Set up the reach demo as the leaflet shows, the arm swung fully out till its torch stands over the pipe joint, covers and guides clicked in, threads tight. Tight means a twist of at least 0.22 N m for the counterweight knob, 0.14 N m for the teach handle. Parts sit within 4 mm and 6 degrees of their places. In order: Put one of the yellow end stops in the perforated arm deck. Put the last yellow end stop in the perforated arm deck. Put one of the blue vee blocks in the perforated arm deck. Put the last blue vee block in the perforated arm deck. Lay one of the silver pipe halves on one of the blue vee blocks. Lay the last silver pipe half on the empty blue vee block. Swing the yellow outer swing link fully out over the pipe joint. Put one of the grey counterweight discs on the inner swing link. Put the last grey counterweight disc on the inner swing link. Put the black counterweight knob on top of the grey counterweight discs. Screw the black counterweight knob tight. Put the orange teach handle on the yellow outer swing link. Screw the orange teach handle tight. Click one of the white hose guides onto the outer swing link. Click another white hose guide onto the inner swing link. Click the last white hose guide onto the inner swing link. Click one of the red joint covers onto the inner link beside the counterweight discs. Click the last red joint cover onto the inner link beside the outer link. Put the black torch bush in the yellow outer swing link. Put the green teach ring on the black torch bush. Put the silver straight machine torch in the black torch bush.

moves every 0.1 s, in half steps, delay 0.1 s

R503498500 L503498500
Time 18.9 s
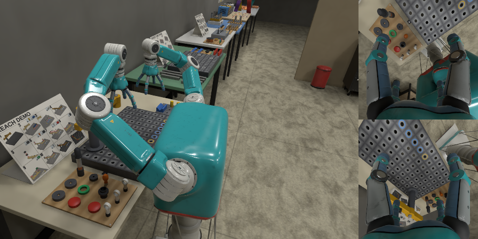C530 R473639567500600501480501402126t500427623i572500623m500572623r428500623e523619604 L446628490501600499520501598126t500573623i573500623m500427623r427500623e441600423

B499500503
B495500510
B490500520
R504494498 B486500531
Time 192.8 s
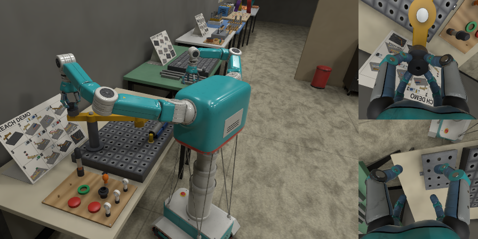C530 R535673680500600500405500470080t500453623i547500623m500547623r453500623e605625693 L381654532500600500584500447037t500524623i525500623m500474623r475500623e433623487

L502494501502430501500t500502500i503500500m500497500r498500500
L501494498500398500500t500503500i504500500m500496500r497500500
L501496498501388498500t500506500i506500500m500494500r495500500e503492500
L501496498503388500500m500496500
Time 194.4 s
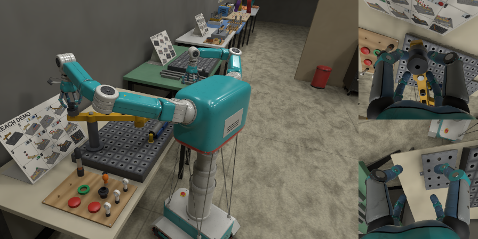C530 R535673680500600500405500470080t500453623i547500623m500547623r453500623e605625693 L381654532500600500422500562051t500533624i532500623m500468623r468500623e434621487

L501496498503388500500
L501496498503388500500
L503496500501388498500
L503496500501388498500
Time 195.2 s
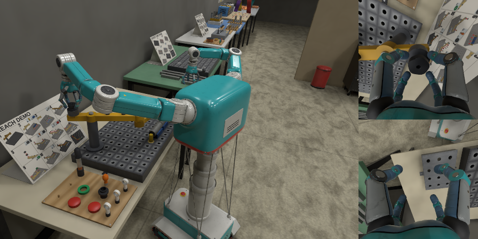C530 R535673680500600500405500470080t500453623i547500623m500547623r453500623e605625693 L381654532500600500445500416051t500533624i532500623m500468623r468500623e434621487

L501496498502386501500
L503496500501388498500
L501496498501388498500
L501496498501412498500
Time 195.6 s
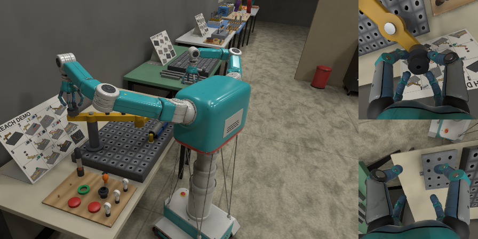C530 R535673680500600500405500470080t500453623i547500623m500547623r453500623e605625693 L381654532500600500525500403051t500533624i532500623m500468623r468500623e434619487

L501496498502456501500
hold
L503496500500500500500
hold
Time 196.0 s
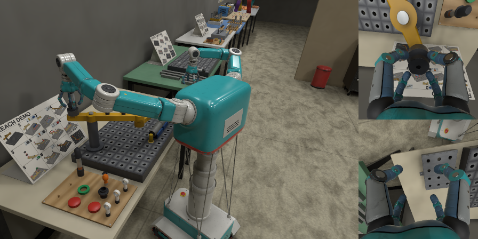C530 R535673680500600500405500470080t500453623i547500623m500547623r453500623e605625693 L380654532499600500552501415051t500533624i532500623m500468623r468500623e435619487

hold
Lt500494500i495500500m500505500r505500500
hold
Lt500494500i495500500m500505500r505500500
Lt500494500i495500500m500505500r505500500
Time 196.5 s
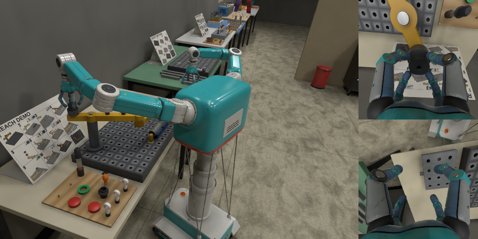C530 R535673680500600500405500470080t500453623i547500623m500547623r453500623e605625693 L381654532500600500552500415044t500528624i529500623m500471623r471500623e435619487

Lt500499499i495500500m500505500r501500500
Li495500500m500505500
L500498500500524500500t500497499i498500499m500501499r503500499
L501498498500568500500t500490498i492500497m500508497r511500497
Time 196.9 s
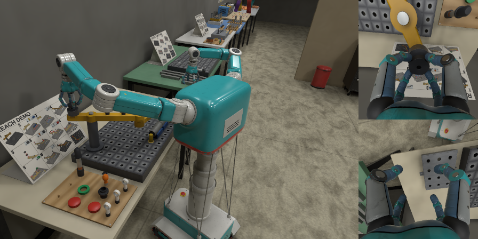C530 R535673680500600500405500470080t500453623i547500623m500547623r453500623e605625693 L381654532500600500552500415040t500527624i525500624m500474624r472500624e435619487

L501496498499600502500t500486496i486500494m500513495r517500494
L501496498499612502500t500487495m500514495
L500496500499614502500i486500494
L500496500499614502500t500486494i484500493m500515493r517500493
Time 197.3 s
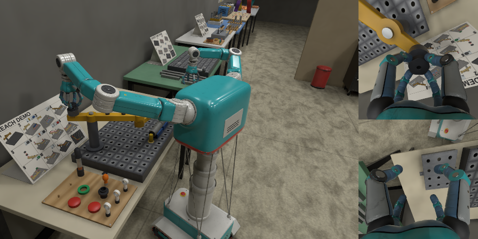C530 R535673680500600500405500470080t500453623i547500623m500547623r453500623e605625693 L381654532500600500491500400037t500525624i524500623m500476623r474500623e434620487

L500496500499612502500t500485494i483500493m500517493r518500493
L500496503499612502500t500484493i481500491m500518491r520500491
L500496503499614502500m500519492
L500496503499614502500e498496503
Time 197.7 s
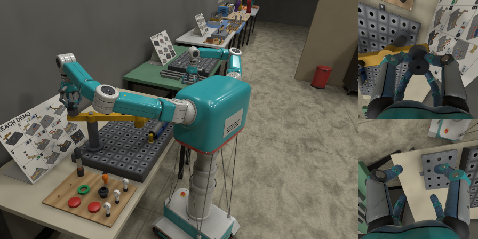C530 R535673680500600500405500470080t500453623i547500623m500547623r453500623e605625693 L381654532500600500420500440036t500525624i524500623m500476623r474500623e434621487

L500494503499614502500
L500494503500614500500
L502494504500614500500
L502494504499612502500
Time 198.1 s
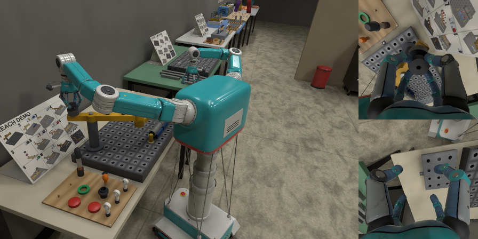C530 R535673680500600500405500470080t500453623i547500623m500547623r453500623e605625693 L380654531500600500402500519036t500525623i524500623m500476623r474500623e434621487

L503494502499612502500
L503494502499614502500
L503494502499614502500
L503494502500614500500
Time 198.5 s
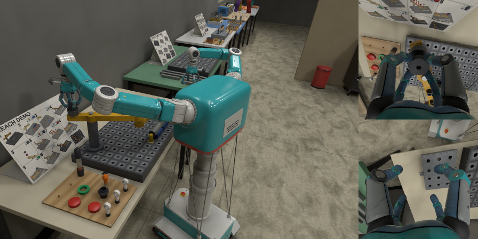C530 R535673680500600500405500470080t500453623i547500623m500547623r453500623e605625693 L380654531500600500448500585036t500525623i524500623m500476623r474500623e434622487

L503494502500614500500
L503494502499614502500
L504494501499614502500
L504494501499612502500e501494498
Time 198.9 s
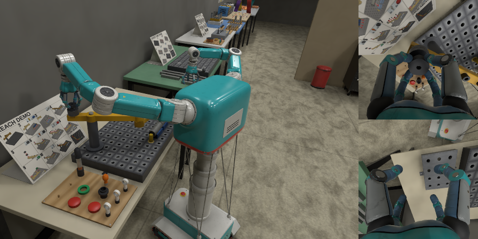C530 R535673680500600500405500470080t500453623i547500623m500547623r453500623e605625693 L380654532500600500528500596036t500525623i524500623m500476623r474500623e433623487

L504494501499612502500
L504494501499614502500
L503494500500614500500
L503494500498614499500
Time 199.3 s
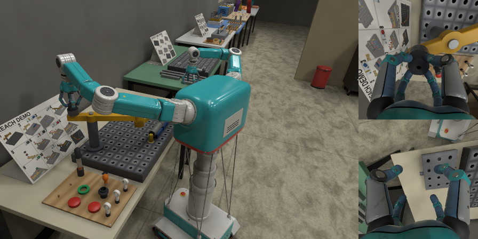C530 R535673680500600500405500470080t500453623i547500623m500547623r453500623e605625693 L380654532499600500590501543036t500525623i524500623m500476623r474500623e434622487

L503494500499612502500
L503494500499612502500i481501491r520501491
L503494500499588502500i481501491r520501491
L503494500500544500500i481501491r520501491
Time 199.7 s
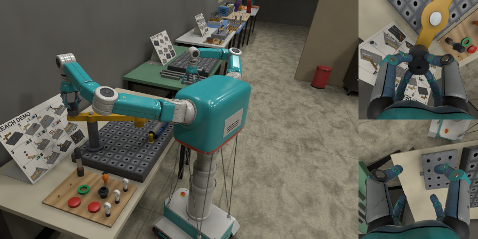C530 R535673680500600500405500470080t500453623i547500623m500547623r453500623e605625693 L380654532500600500593500462036t500525623i524500623m500476623r474500623e433623487

Li481501491r520501491
Li481501491r520501491
Li481501491r520501491
Li481501491r520501491
Li481501491r520501491
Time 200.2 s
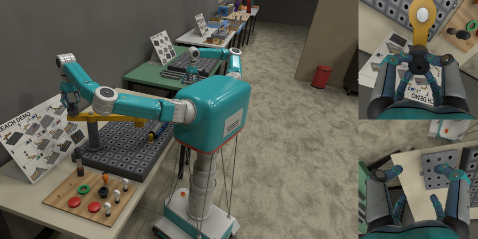C530 R535673680500600500405500470080t500453623i547500623m500547623r453500623e605625693 L380654532500600500584500445036t500525623i524500623m500476623r474500623e433623487

L503492500i481502491r520502491
Li481502491r520502491
Li481502491m500519491r520502491
Li481502491r520502491
Li481502491r520502491
Lt500488495i486501494m500515494r515501494
Lt500496498i495500498m500505498r505500498
L503494500500494500500t500501500i501500500m500499500r499500500
L503494500500454500500t500502500i502500500m500498500r498500500
L503494500500412500500t500503500i503500500m500497500r498500500
L501496498502392501500t500504500i504500500m500496500r497500500
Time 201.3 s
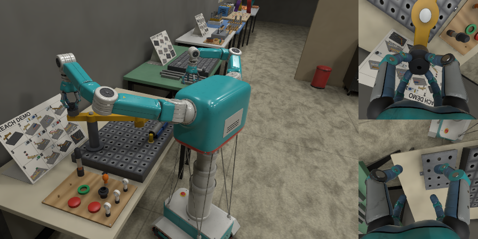C530 R535673680500600500405500470080t500453623i547500623m500547623r453500623e605625693 L381654532500600500590500457040t500527624i525500623m500474623r472500623e433623487

L501498498503388500500t500505500i506500500m500494500r495500500
L502498497503388500500m500496500r496500500
L501496498501388498500r499500500e502494501
L501496498501386498500
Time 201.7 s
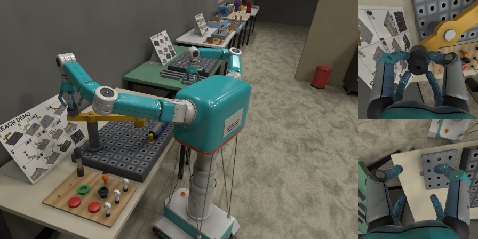C530 R535673680500600500405500470080t500453623i547500623m500547623r453500623e605625693 L381654532500600500593500536050t500532624i530500623m500468623r467500623e433623487

L501496498500386500500i501500500
L501498498500388500500
L501496498503388500500
L503496500503388500500
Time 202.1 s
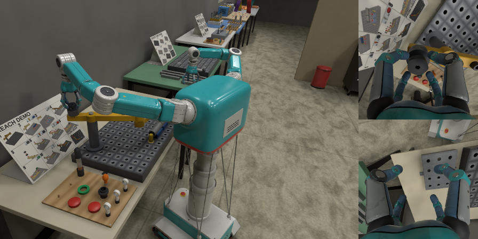C530 R535673680500600500405500470080t500453623i547500623m500547623r453500623e605625693 L381654532500600500536500593052t500533624i532500623m500468623r468500623e433622487

L501496498502388501500
L501496498500388500500e503492500
L501496498501388498500
L503496500503386500500
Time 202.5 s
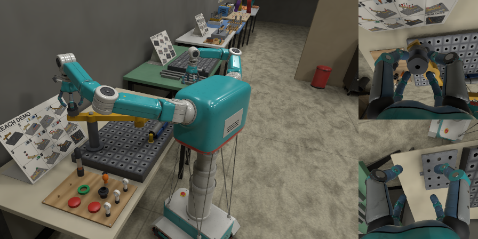C530 R535673680500600500405500470080t500453623i547500623m500547623r453500623e605625693 L381654532500600500455500589052t500533624i532500623m500468623r468500623e434622487

L501496498502386501500
L501496498500388500500
L501496498501388498500
L501496498501388498500
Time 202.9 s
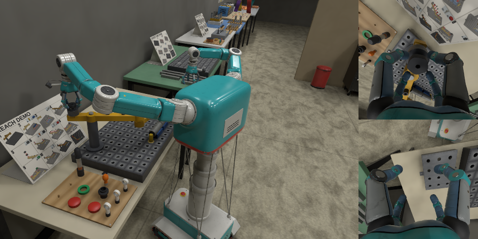C530 R535673680500600500405500470080t500453623i547500623m500547623r453500623e605625693 L381654532499600500404499527052t500533624i532500623m500468623r468500623e434621487

L501496498503388500500
L502496501502388501500
L503496500501386498500
L501496498501388498500e502492501
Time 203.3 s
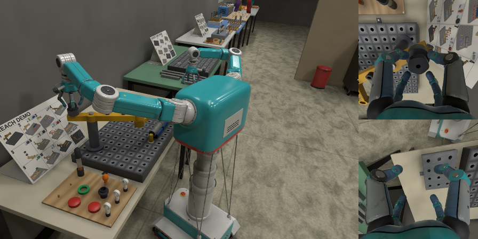C530 R535673680500600500405500470080t500453623i547500623m500547623r453500623e605625693 L381654532499600500415500447052t500533624i532500623m500468623r468500623e434621487

L501496498501388498500
L501496498502388501500
L501496498502388501500
L501496498501386498500
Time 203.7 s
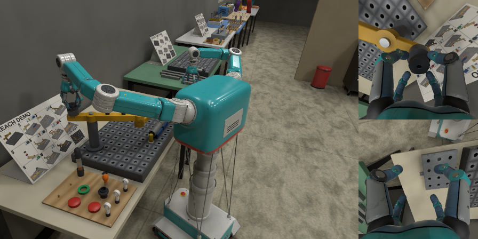C530 R535673680500600500405500470080t500453623i547500623m500547623r453500623e605625693 L381654532500600500482500402052t500533624i532500623m500468623r468500623e434620487

L503496500501394498500
L502496501500434500500
L501496498502476501500
hold
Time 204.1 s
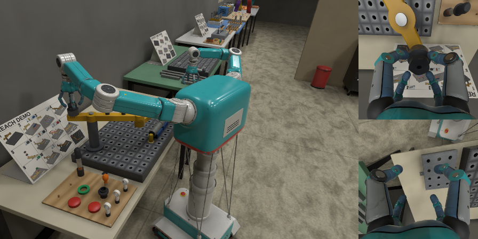C530 R535673680500600500405500470080t500453623i547500623m500547623r453500623e605625693 L381654532500600500550500413052t500533624i532500623m500468623r468500623e434620487

L501496498500500500500
hold
Lt500495500i496500500m500504500r505500500
Lt500494500m500505500
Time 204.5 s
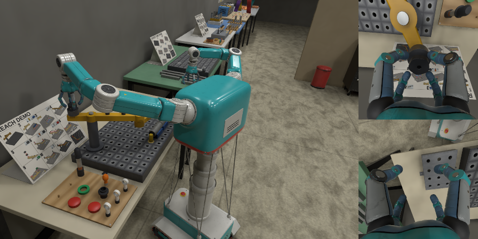C530 R535673680500600500405500470080t500453623i547500623m500547623r453500623e605625693 L381654532500600500551500414052t500533624i532500623m500468623r468500623e434620487

Lt500494500i495500500m500505500r506500500
Lt500494500i495500500m500505500r506500500
Lt500498500i495500500m500505500r501500500
Lt500499499i495500500m500505500
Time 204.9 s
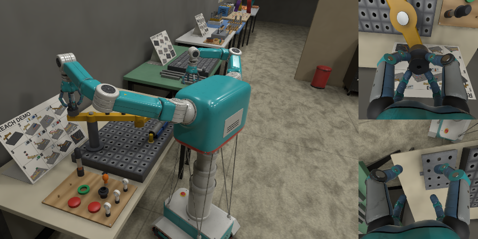C530 R535673680500600500405500470080t500453623i547500623m500547623r453500623e605625693 L381654532500600500551500414041t500527624i527500623m500473623r472500624e434620487

L501498498500508500500i495500500m500501500
L501498498500546500500t500494498i497500499m500504498r507500498
L501496498500588500500t500489497i490500496m500512496r515500495
L501496498499608502500t500487496i487500494m500515494r518500494
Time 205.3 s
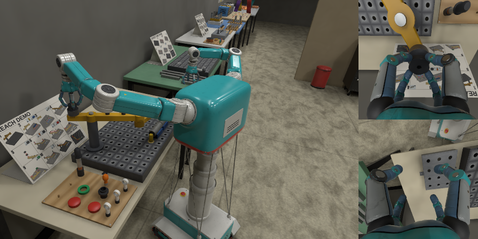C530 R535673680500600500405500470080t500453623i547500623m500547623r453500623e605625693 L381654532500600500539500408039t500527623i524500623m500475623r472500624e434620487

L500496500499612502500i486500494m500515494r516500494
L502496501499612502500t500488495e502494501
L502496501499614502500i486500494m500515494r516500493
L502496501499614502500t500486495i484500493m500517493r518500493
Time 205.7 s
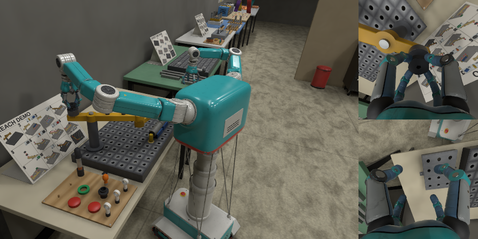C530 R535673680500600500405500470080t500453623i547500623m500547623r453500623e605625693 L381654532500600500460500408036t500525623i524500623m500476623r474500623e434620487

L500496503497614500500t500485494i482500492m500519492r520500492
L500496503497614500500t500484493i481500491m500520491r521500491
L500496503500612500500
L500496503500612500500
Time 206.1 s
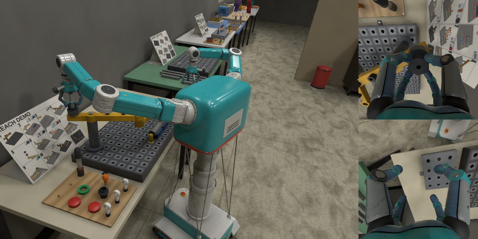C530 R535673680500600500405500470080t500453623i547500623m500547623r453500623e605625693 L381654532500600499405499468036t500525623i524500623m500476623r475500623e434620487

L502494504499614502500
L502494504499614502500
L502494504500614500500
L502494504500614500500
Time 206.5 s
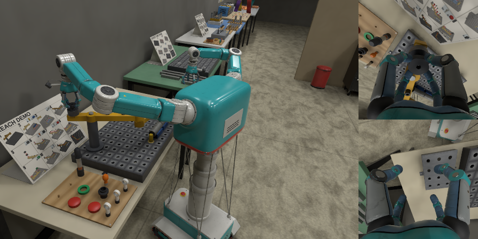C530 R535673680500600500405500470080t500453623i547500623m500547623r453500623e605625693 L380654531500600500413500549036t500525623i524500623m500476623r475500623e434621487

L503494502499614502500
L505494503499612502500
L505494503500612500500
L505494503500614500500
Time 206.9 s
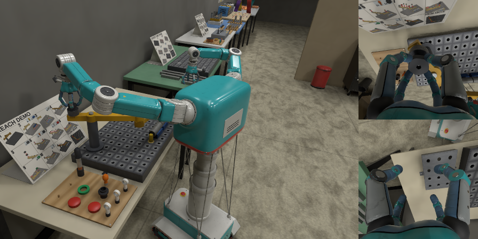C530 R535673680500600500405500470080t500453623i547500623m500547623r453500623e605625693 L380654532500600499477500597036t500525623i524500623m500476623r475500623e434622487

L505494503499614502500e500498500
L506494502499614502500
L504494501500614500500
L504494501500614500500
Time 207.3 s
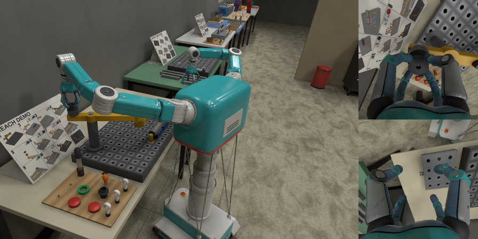C530 R534673680500600500405500470080t500453623i547500623m500547623r453500623e605625693 L380654532499600500557501582036t500525623i524500623m500476623r475500623e434622487

L504494501499612502500
L504494501499612502500
L504494501499614502500
L504494501500614500500
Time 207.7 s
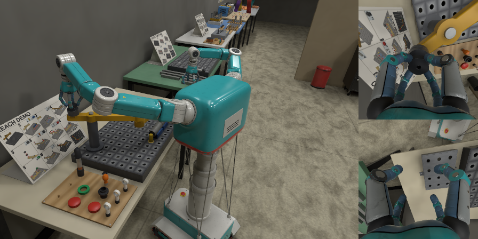C530 R535673680500600500405500470080t500453623i547500623m500547623r453500623e605625693 L380654532499600500599501513036t500525623i524500623m500476623r475500623e433623487

L503494500500606500500
L503494500499566502500
L503494500499524502500
L503494500500504500500
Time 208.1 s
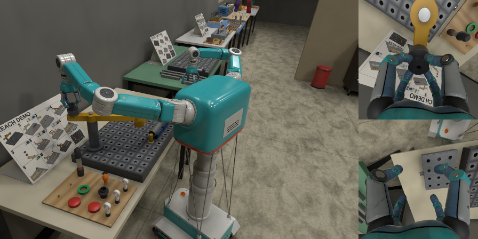C530 R535673680500600500405500470080t500453623i547500623m500547623r453500623e605625693 L380654532500600500584500446036t500525623i524500623m500476623r474500623e433624487

hold
Lt500489496i485500494m500515494r516500494
Lt500496498i495500498m500505498r506500498
L503496500500492500500t500501500i501500500m500499500r499500500
L503496500500454500500t500502500i502500500m500498500r498500500e504490498
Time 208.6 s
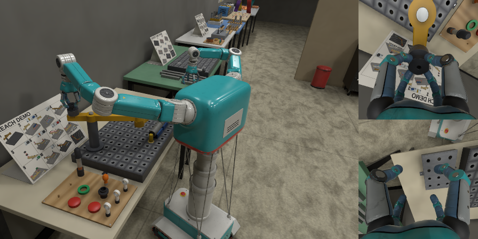C530 R535673680500600500405500470080t500453623i547500623m500547623r453500623e605625693 L380654532500600500583500445037t500525623i524500623m500475623r474500624e433624487

L503496500503412500500t500503500i503500500m500497500r497500500
L501496498503392500500t500504500i504500500m500496500r497500500
L501498498501388498500t500505500i506500500m500494500r496500499
L501498498501388498500m500496500r497500499
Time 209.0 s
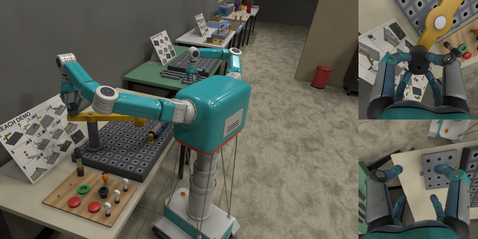C530 R535673680500600500405500470080t500453623i547500623m500547623r453500623e605625693 L381654532500600500600500495044t500529623i527500623m500472623r470500624e434622487

L501496498502388501500
L501496498502386501500i502500500
L501496498501386498500
L501496498501388498500
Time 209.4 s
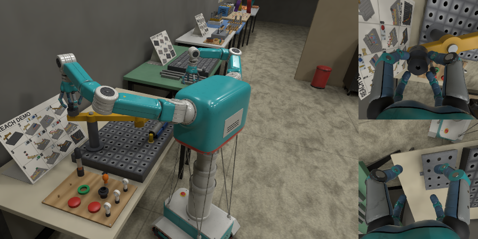C530 R535673680500600500405500470080t500453623i547500623m500547623r453500623e605625693 L381654532499600500571500571051t500532623i531500623m500468623r467500623e434622487

L501496498500388500500
L501496498502388501500
L503496500503388500500
L503496500503386500500
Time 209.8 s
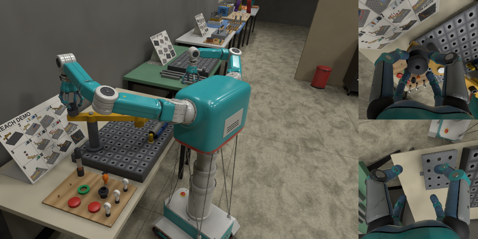C530 R535673680500600500405500470080t500453623i547500623m500547623r453500623e605625693 L381654532500600500495500600051t500532623i532500623m500468623r467500623e434622487

L501496498501386498500
L501496498500388500500e503492500
L501496498500388500500
L501496498502388501500
